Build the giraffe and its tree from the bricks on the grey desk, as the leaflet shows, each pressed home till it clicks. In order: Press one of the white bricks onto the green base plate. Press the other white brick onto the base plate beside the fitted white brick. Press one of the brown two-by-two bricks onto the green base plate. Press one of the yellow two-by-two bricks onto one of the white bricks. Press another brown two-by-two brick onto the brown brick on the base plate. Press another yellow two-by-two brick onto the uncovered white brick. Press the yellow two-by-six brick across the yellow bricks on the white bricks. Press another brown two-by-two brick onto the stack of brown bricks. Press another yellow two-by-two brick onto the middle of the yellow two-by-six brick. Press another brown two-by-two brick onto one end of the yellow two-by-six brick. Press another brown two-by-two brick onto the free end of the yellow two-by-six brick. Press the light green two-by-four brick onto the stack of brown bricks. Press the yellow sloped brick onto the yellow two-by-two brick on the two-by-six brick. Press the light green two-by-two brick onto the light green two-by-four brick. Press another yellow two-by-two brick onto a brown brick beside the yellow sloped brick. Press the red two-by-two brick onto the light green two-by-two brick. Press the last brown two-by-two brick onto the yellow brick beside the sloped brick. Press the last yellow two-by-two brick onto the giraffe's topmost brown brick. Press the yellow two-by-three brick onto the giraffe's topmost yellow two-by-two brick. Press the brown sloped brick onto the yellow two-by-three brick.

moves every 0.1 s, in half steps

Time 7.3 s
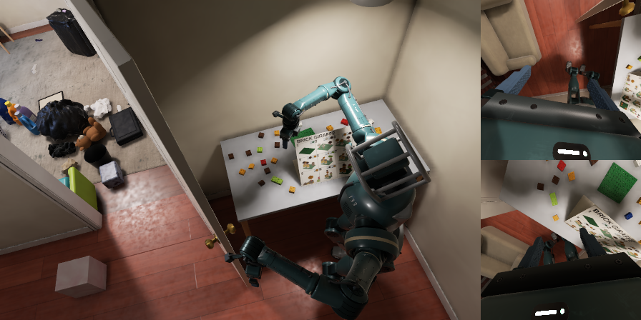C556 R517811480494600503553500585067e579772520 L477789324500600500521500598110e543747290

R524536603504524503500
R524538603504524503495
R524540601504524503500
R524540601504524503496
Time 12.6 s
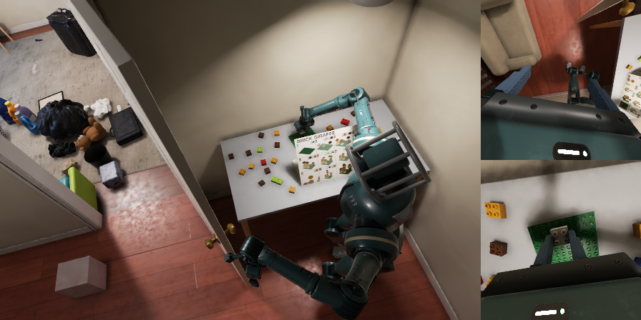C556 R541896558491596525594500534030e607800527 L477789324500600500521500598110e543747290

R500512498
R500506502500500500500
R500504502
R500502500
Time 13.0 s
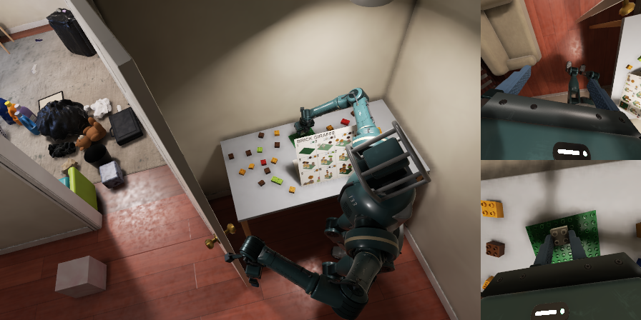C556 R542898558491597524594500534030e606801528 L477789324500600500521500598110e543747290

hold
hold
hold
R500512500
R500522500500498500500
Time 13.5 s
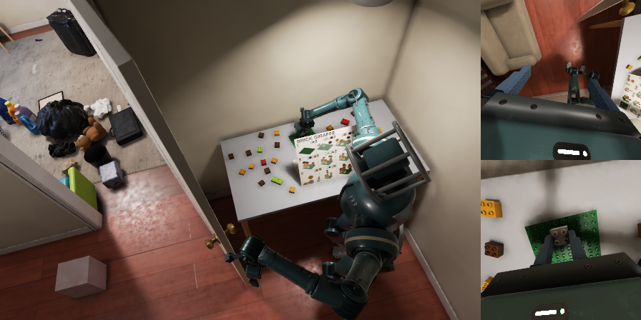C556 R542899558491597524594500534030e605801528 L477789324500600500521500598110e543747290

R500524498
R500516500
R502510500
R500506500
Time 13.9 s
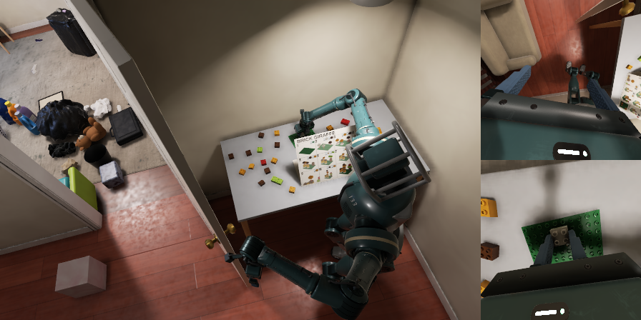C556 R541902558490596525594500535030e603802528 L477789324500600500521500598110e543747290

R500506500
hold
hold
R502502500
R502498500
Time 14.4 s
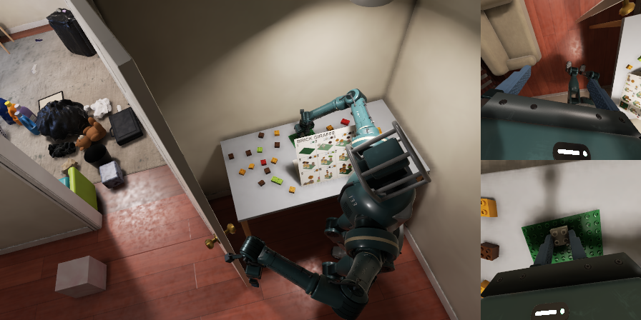C556 R542902558491597524594500535030e603802528 L477789324500600500521500598110e543747290

hold
R498500500
R500504500
R500506500
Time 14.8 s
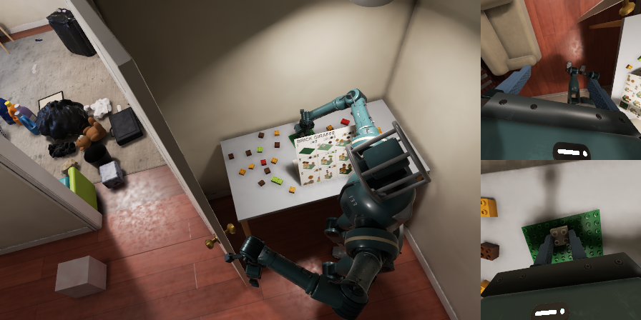C556 R541902558491597524594500535030e603802528 L477789324500600500521500598110e543747290

hold
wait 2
R502502500500502500500
R502498500
hold
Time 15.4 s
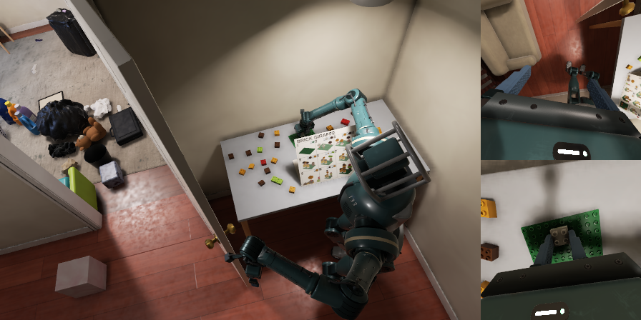C556 R542902558491597525594500534030e604802528 L477789324500600500521500598110e543747290

R500500500
R500504500
R500506500
hold
hold
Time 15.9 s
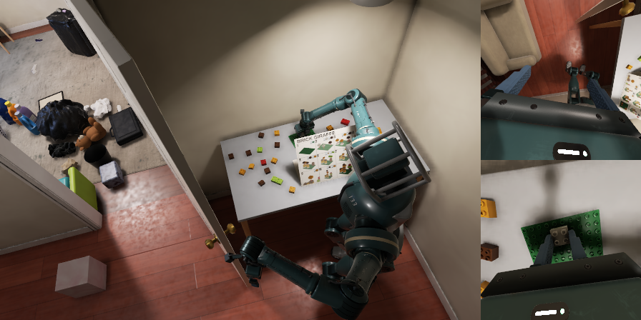C556 R542902558491596525594500534030e603802527 L477789324500600500521500598110e543747290

hold
R500510500
R500518500
R500522502
R500524502500500500500
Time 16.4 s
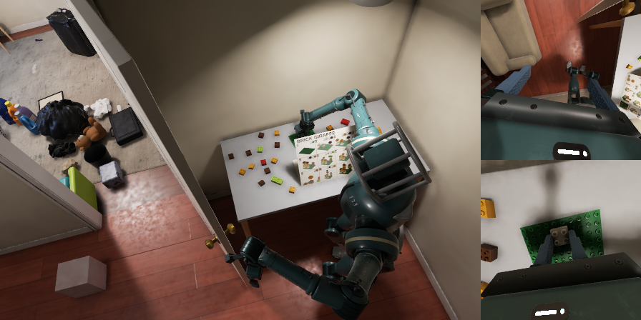C556 R542903558491596525594500534030e602802527 L478789324500600500521500598110e543747290

hold
hold
R502512500
R502502500500500500517
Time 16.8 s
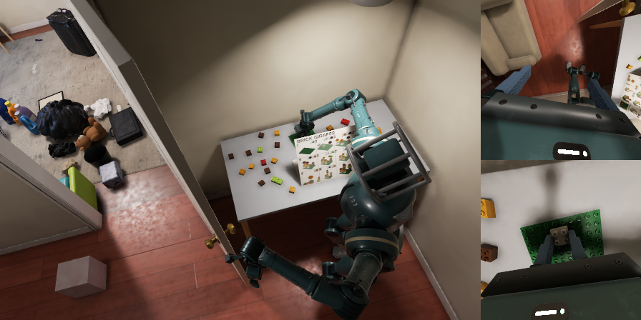C556 R542903558491596525594500534030e603802527 L478789324500600500521500598110e543747290

R500500498
hold
R500496498
hold
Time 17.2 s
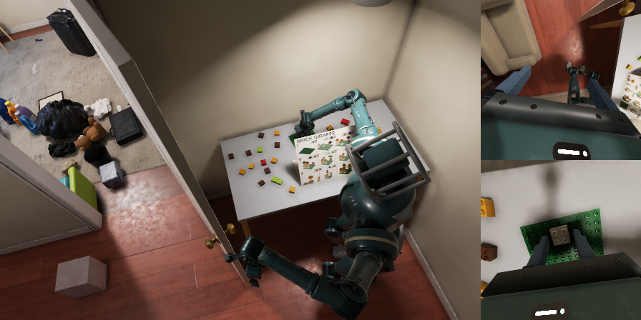C556 R542903558491596525594500534047e603802527 L477789324500600500521500598110e543747290

hold
hold
hold
R500484500
R504466501500502500500
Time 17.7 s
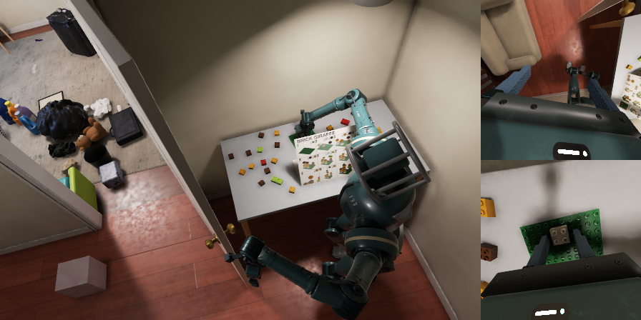C556 R542902558491596525594500534047e604802528 L477789324500600500521500598110e543747290

R532452505498512500500
R567452509494524499500
R595462513492534499500
R607474513492540499500
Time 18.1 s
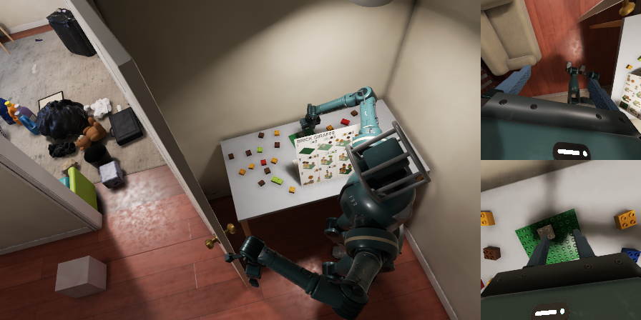C556 R554893560495597523598501520047e618799526 L477789324500600500521500598110e543747290

R611484514492542499500e581496476
R614490512492544499500e579500472
R614492512492546499500e573502471
R611494514492546501500e566500470
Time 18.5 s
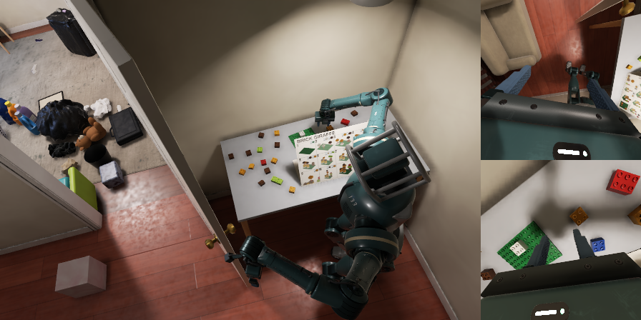C556 R577890562502598518599501488047e634799521 L477789324500600500521500598110e543747290

R613496514492548501500e562496469
R612496512491548503500e556496468
R612496512491548503500e552500468
R611498514491548505500e548502467
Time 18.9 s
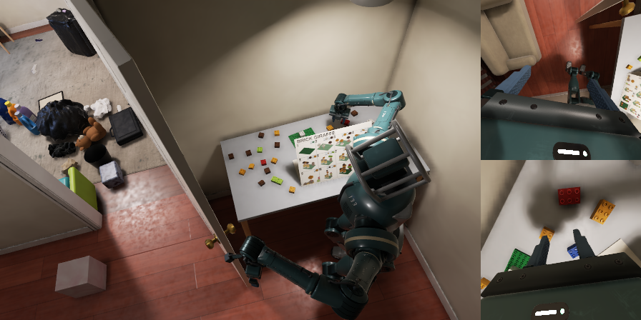C556 R600889565505599511589500455047e646798514 L477789324500600500521500598110e543747290

R611502514493548505500e544504466
R611502514493546505500e537504469
R609504513493544503500e531510472
R607506513495542505500
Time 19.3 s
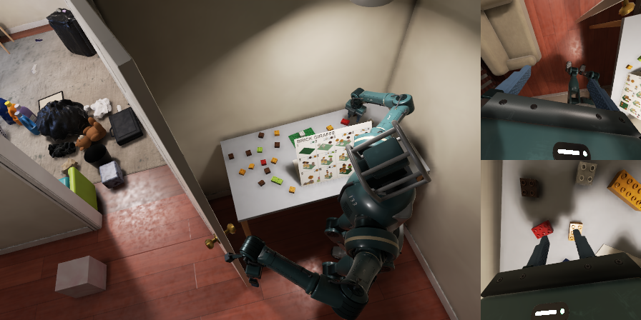C556 R623889568504600504570500428047e654800508 L477789324500600500521500598110e543747290

R609510513495542505500
R605512513495538505500
R589520512497530504500
R567528509500520502500
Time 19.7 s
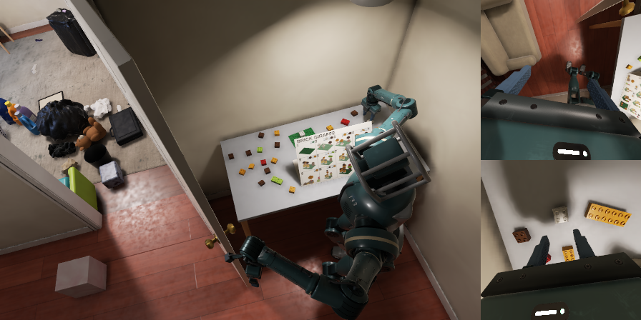C556 R644892571500600500548500412047e657803505 L477789324500600500521500598110e543747290

R536528506500510500500
R512522502e496522501
R500512500
R500506500
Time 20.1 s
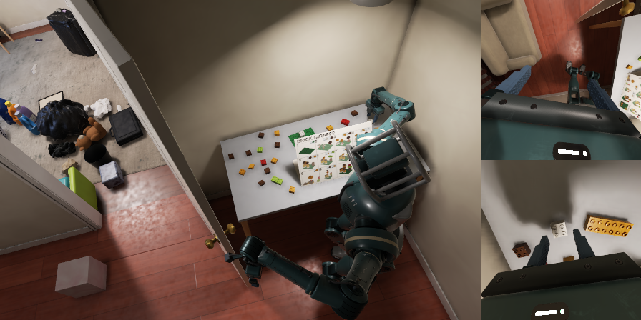C556 R649897572500600500544500410047e657808505 L477789324500600500521500598110e543747290

hold
hold
hold
R499514504
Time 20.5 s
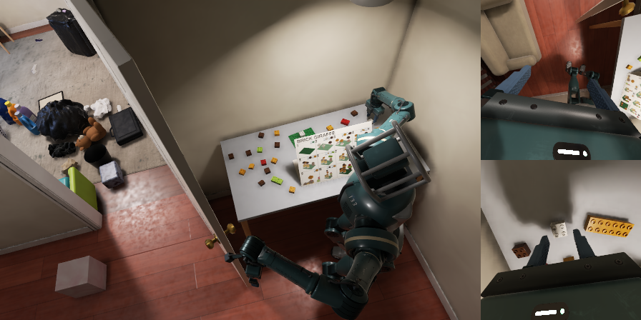C556 R649897572500600500544500410047e656808505 L477789324500600500521500598110e543747290

R499530506
R497540506
R500538502500500502460
R500528500500500502460
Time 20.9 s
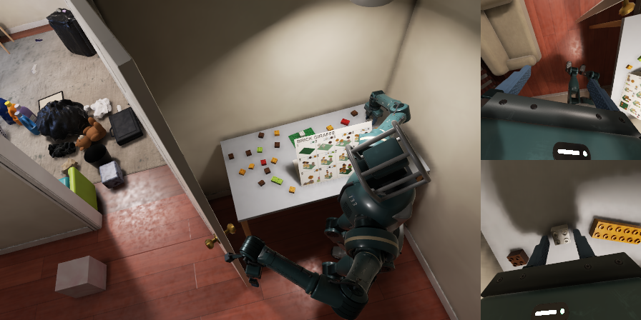C556 R649904573499600500544500410047e653813507 L477789324500600500521500598110e543747290

R500516498500500500460
R498506500
R500502500
hold
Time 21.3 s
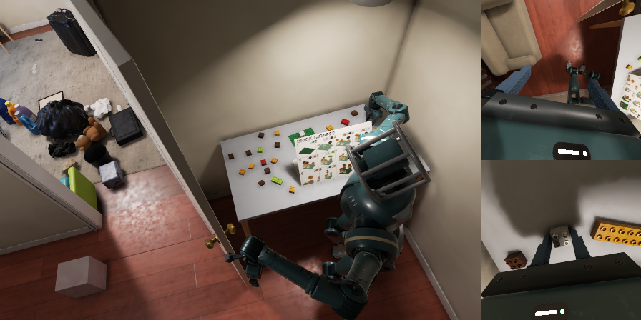C556 R649906573500600500544500410033e652814507 L477789324500600500521500598110e543747290

R500500500500500500462
hold
R500500500
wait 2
R498486500
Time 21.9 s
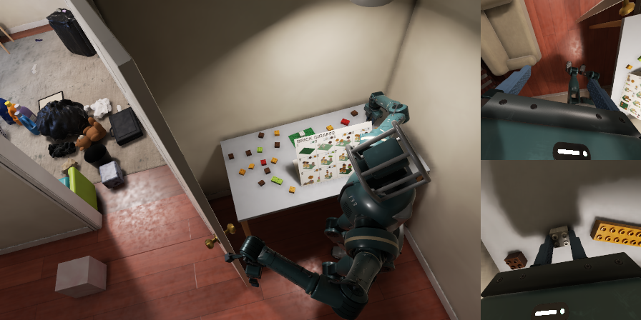C556 R649906573500600500544500410030e652814507 L477789324500600500521500598110e543747290

R492470499
R466458497
R434454496500502500500
R408462493500504500500e499468506
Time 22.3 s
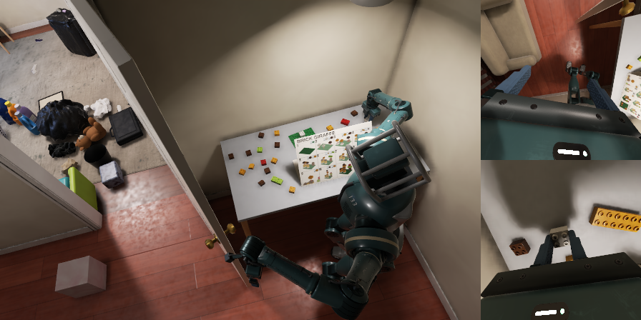C556 R642898572500600500544500410030e654807507 L478789324500600500521500598110e543747290

R398474492
R394482491500504500500
R394486491
R394490489500504502500e467492527
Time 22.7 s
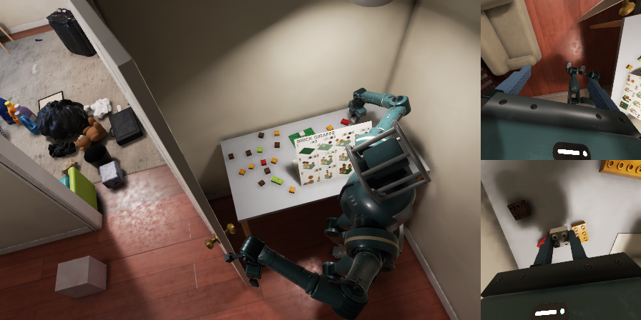C556 R620894570500600500541500409030e650803511 L477789324500600500521500598110e543747290

R394492489500504502500e463502529
R392494491500504502500e457500530
R392496491500504500500e451498531
R394498489500504500500e444496532
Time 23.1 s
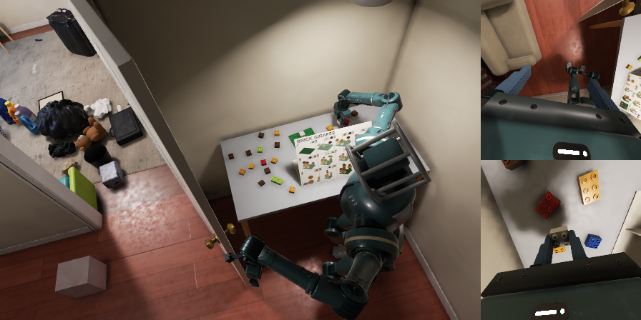C556 R598893568500600500539500408030e642802517 L477789324500600500521500598110e543747290

R394500489e436498534
R394500491500504502500e428488535
R394502491500504500500e418486531
R394506491500504500500
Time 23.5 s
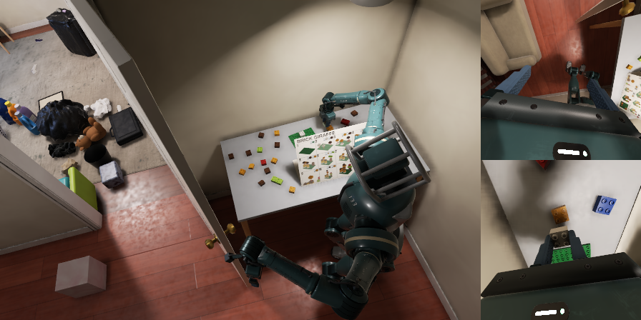C556 R576893566500600499536499407030e627800524 L477789324500600500521500598110e543747290

R396512492
R416522493500502500500
R436526494
R466524497
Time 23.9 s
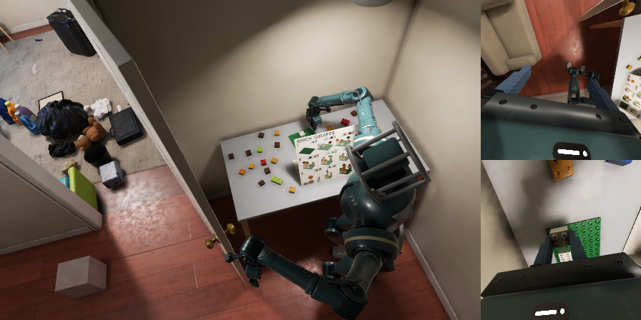C556 R558897564500600499535499406030e609800527 L477789324500600500521500598110e543747290

R490518498
R502510500
R502506500
hold
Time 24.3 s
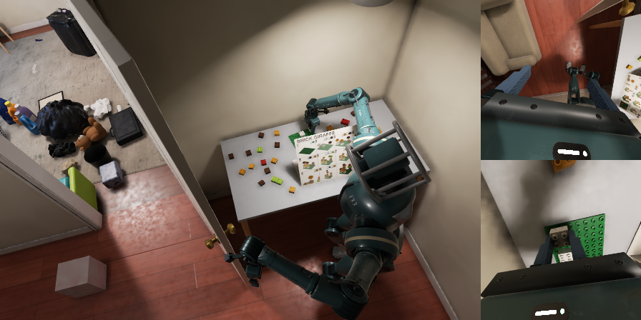C556 R557899564500600499535500406030e607800527 L477789324500600500521500598110e543747290

R500502500
hold
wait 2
R498510502
R495520503502502500500
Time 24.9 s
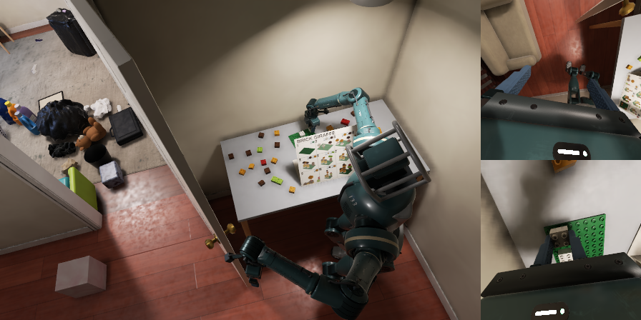C556 R557900564500600499535500406030e606801528 L477789324500600500521500598110e543747290

R495520503
R498514502
R500508500
R500506500
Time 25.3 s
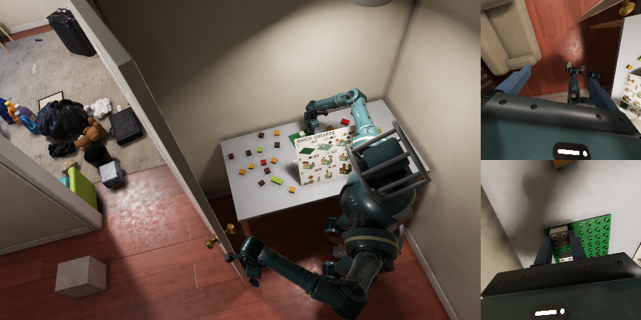C556 R556904564500600500534500406030e603802528 L477789324500600500521500598110e543747290

hold
R500504500
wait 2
R500512500
R500518500
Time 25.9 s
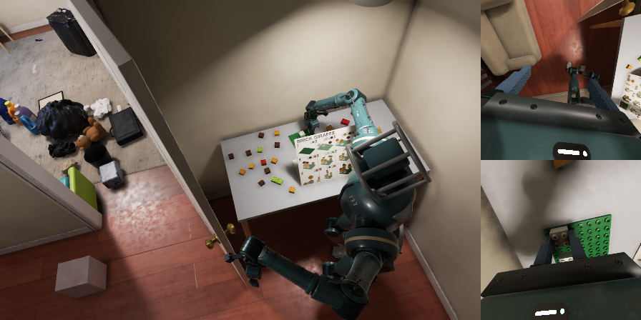C556 R556904564500600500534500406030e603802528 L478789324500600500521500598110e543747290

R500522500
R500524500
R500526500
R500524500
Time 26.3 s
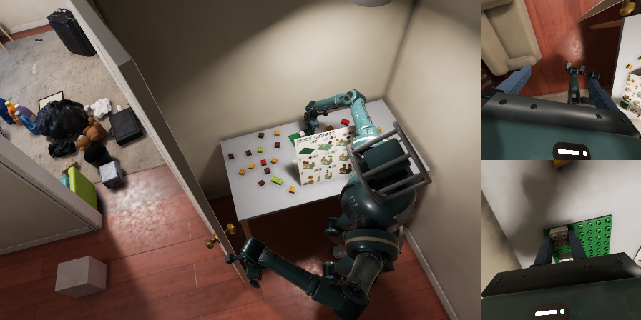C556 R556905564500600500534500406030e601802527 L478789323500600500521500598110e543747290

R500514500
R500502500500500500517
R500500500
hold
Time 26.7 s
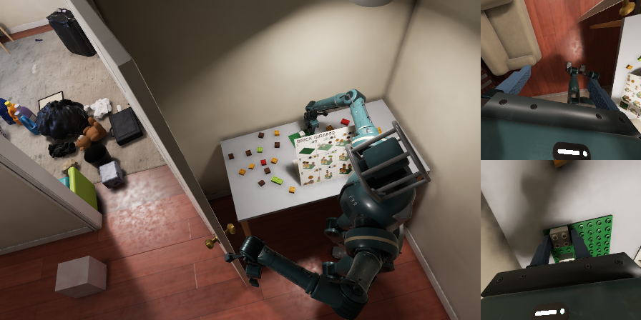C556 R556905564500600499534500406044e602802528 L477789325500600500521500598110e543747290

R500496500
hold
hold
hold
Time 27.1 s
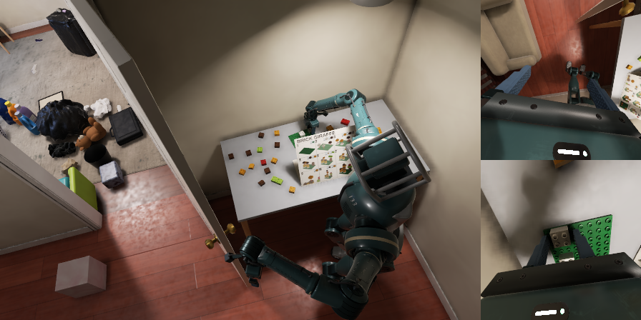C556 R556904564500600500534500406047e602802527 L477789324500600500521500598110e543747290

hold
R500484500
R496466497
R476448488500506500500
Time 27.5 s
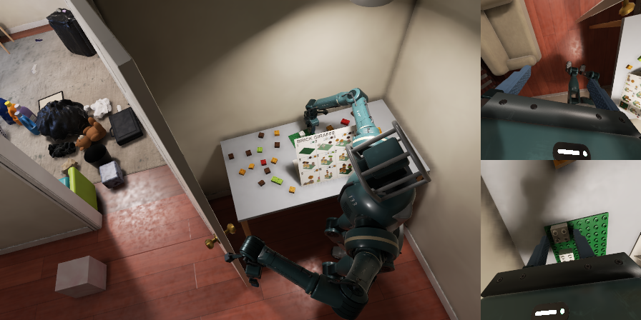C556 R555900564499600500533500406047e605801528 L477789324500600500521500598110e543747290

R449442480500514500500
R420452471500522500500
R404468464500524500500
R397480459500526500500
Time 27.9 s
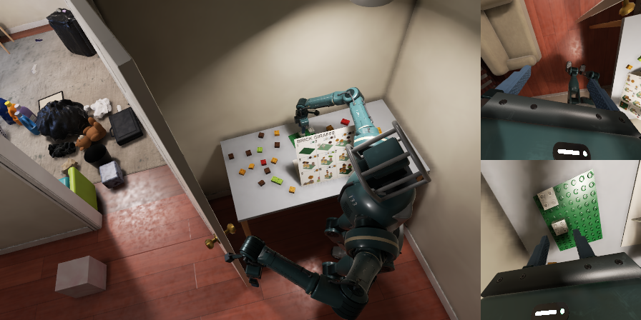C556 R539891557499600500519500402047e600799528 L477789324500600500521500598110e543747290

R397488459500528498500
R397494461500528500500
R397498461500526500500
R397504461500524500500
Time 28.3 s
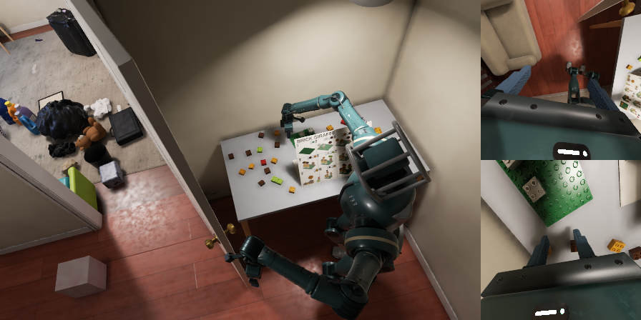C556 R517889549500600500499500400047e583800525 L477789324500600500521500598110e543747290

R399512462500524500500
R418524469502518500500
R441532476502512500500
R469530489
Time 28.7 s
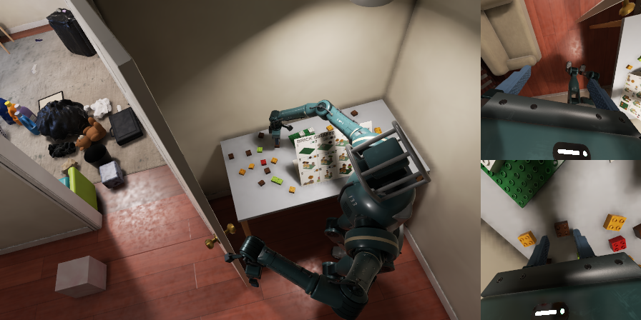C556 R502894542500600500487500401047e566805518 L477789324500600500521500598110e543747290

R490522498
R500512502
R500506500
hold
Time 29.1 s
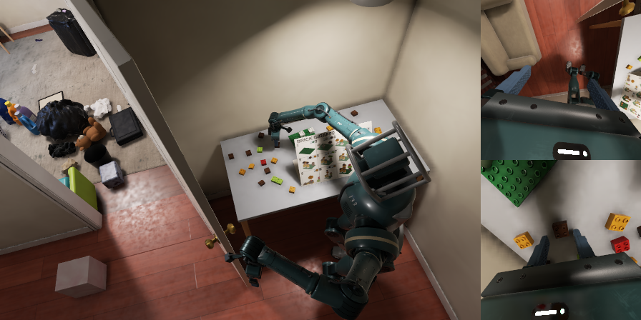C556 R501897542500600500487501401047e564808516 L477789324500600500521500598110e543747290

hold
R500514500
R500530500498500500500
R498540500
R500536500500500500460
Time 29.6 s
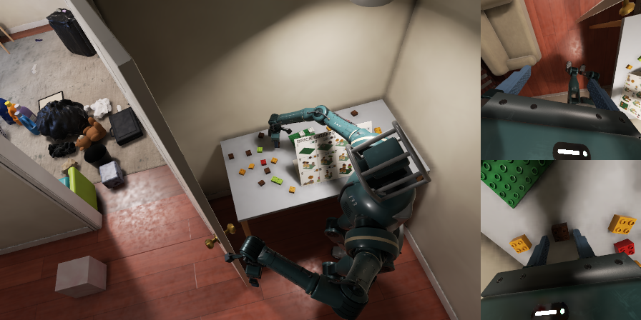C556 R501902542500600499487500401047e561812514 L477789324500600500521500598110e543747290

R500526500500500500460
R500516500500500502460
R500508500
R500508500500500500500
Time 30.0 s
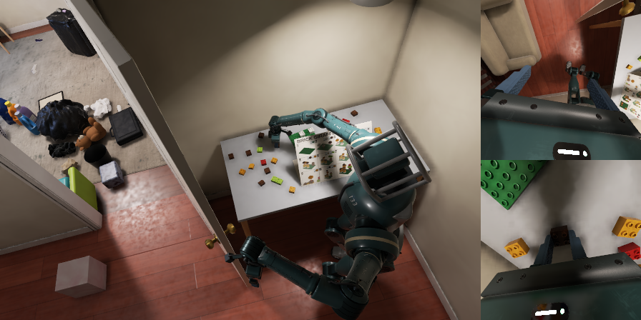C556 R501905542499600500487499401030e561814513 L478789324500600500521500598110e543747290

hold
hold
R502492500500498500500
R508474499500494500500
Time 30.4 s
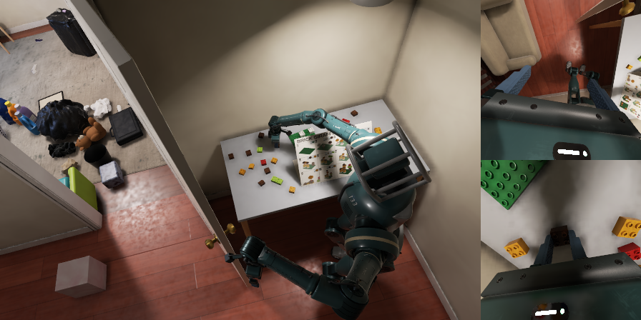C556 R501905542500600499488499401030e560814513 L477789324500600500521500598110e543747290

R533450495500484502500
R563440486500472502500
R588450482500466500500
R598470479498462500500
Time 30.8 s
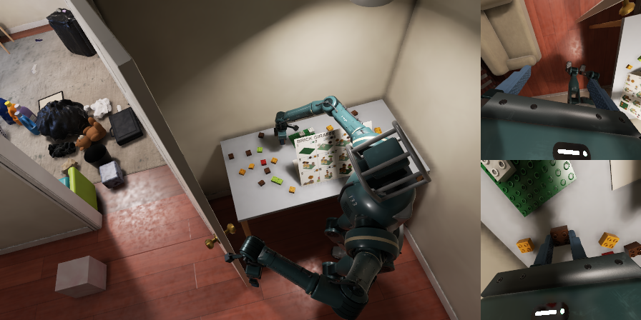C556 R512894540499600500505500400030e577803523 L478789324500600500521500598110e543747290

R605490478498462500500
R603504478498462500500
R586520481500470500500
R561532487500480500500
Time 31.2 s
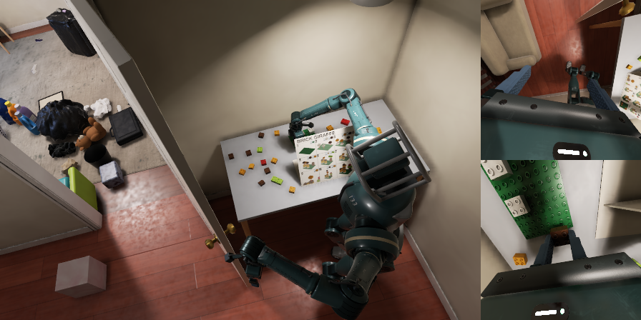C556 R532894536499600500530500405030e597800527 L478789324500600500521500598110e543747290

R533532493
R512522498
R502512500
R498506500
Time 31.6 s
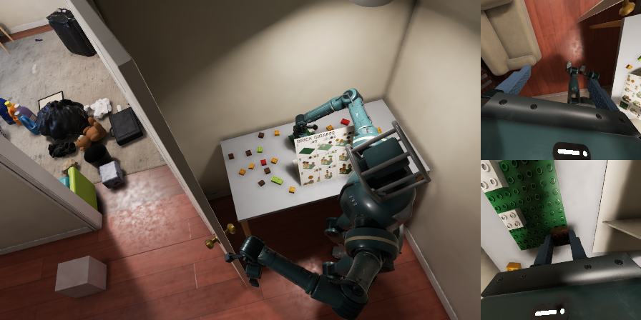C556 R537899536499600499534500406030e599801527 L477789324500600500521500598110e543747290

R500504500
R500502500
R500502500
hold
hold
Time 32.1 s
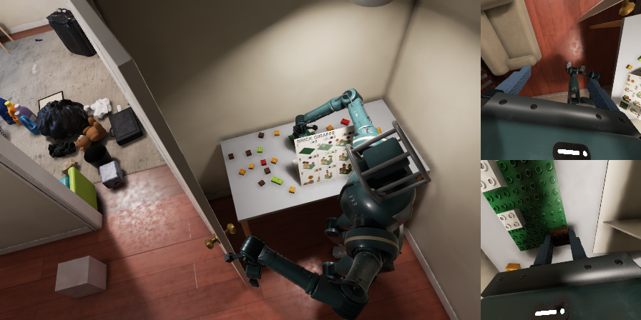C556 R537900536499600499533500406030e599801527 L477789324500600500521500598110e543747290

hold
R500504500500498498500
R500508500501496496500
R500512500
R500510500
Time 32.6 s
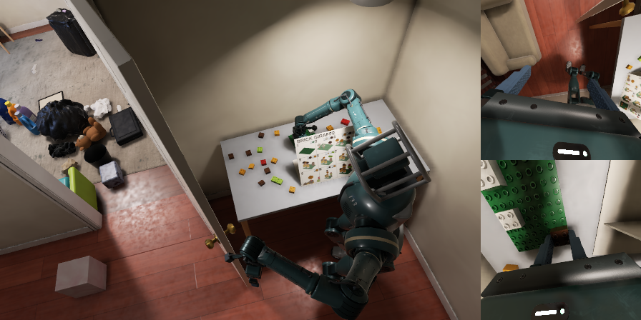C556 R537902535501600500535500406030e597802527 L477789324500600500521500598110e543747290

R502508500
R502506500
R500506500
hold
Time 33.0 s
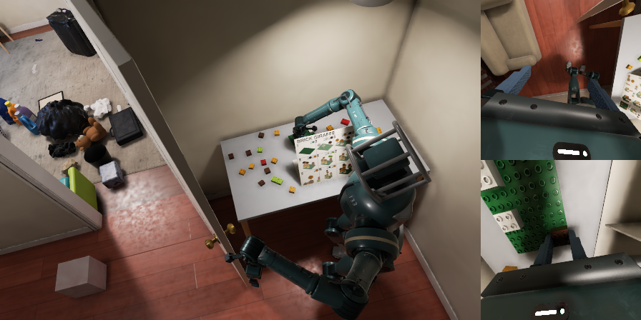C556 R537903536501600500535500406030e596802527 L478789324500600500521500598110e543747290

hold
R500510500
R500518500
R500522500
R500524500
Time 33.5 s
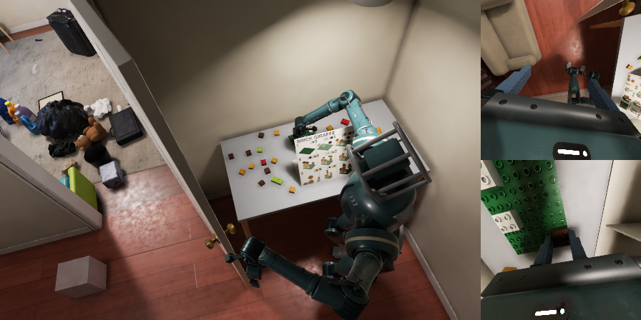C556 R537903536500600500535500406030e596802527 L478789324500600500521500598110e543747290

R500526500
R500524500
R500514500
R500502500500500500517
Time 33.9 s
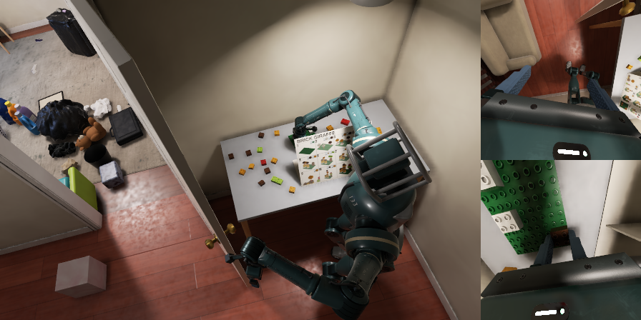C556 R537903536501600500535500406030e596802527 L478789324500600500521500598110e543747290

R500500500
hold
hold
hold
R500498500
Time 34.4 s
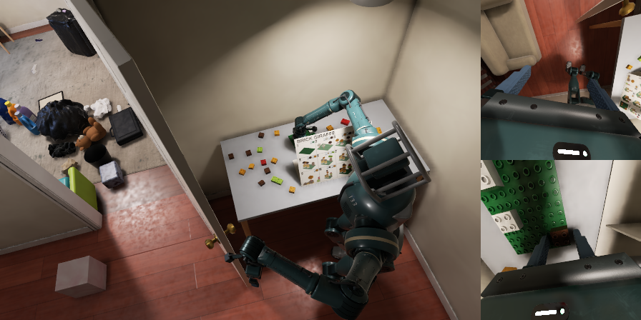C556 R537903535501600500535500406047e596802527 L477789324500600500521500598110e543747290

hold
hold
hold
R500484500
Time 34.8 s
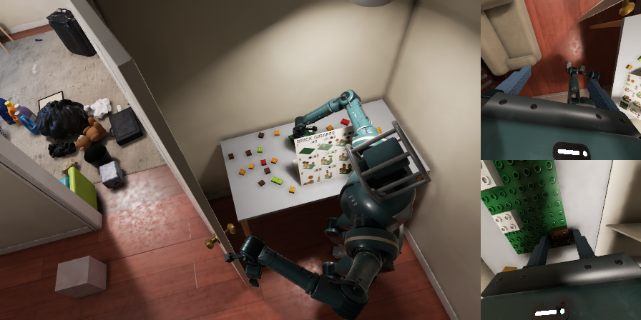C556 R537903535501600500535500406047e596802527 L477789324500600500521500598110e543747290

R504468503
R522450514
R548444530500498500500
R572454544500496500500
